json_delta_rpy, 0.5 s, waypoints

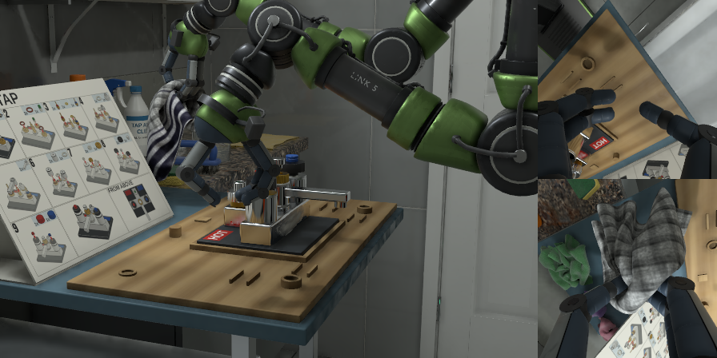R 777 -217 226, 27 0 -96, -93 25 -26, 0, tips 0 -5 141, 12 8 144, -12 7 144. L 448 267 134, -1 0 -100, 71 71 0, 26, tips 0 22 129, 12 -21 131, -12 -21 130. Base. Camera 52 1174 379, 34 -92 -21, -94 -35 0

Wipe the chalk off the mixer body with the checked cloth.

{"right": {"position": {"x": -2.0, "y": 0.0, "z": 10.0}, "rotation": {"roll": 0.0, "pitch": 0.3, "yaw": 0.0}, "thumb": {"thumb_x": 0.0, "thumb_y": 16.0, "thumb_z": -9.0}, "index": {"index_x": 0.0, "index_y": -14.0, "index_z": -7.0}, "middle": {"middle_x": 0.0, "middle_y": -15.0, "middle_z": -7.1}}, "left": {"position": {"x": 0.1, "y": 0.0, "z": 0.0}, "grip": 0.21, "thumb": {"thumb_x": 0.0, "thumb_y": 0.2, "thumb_z": 0.1}, "index": {"index_x": 0.0, "index_y": -0.1, "index_z": -0.1}, "middle": {"middle_x": 0.0, "middle_y": -0.1, "middle_z": 0.6}}, "base": {"forward": 0.1, "left": -0.1, "turn_left": 0.0}}
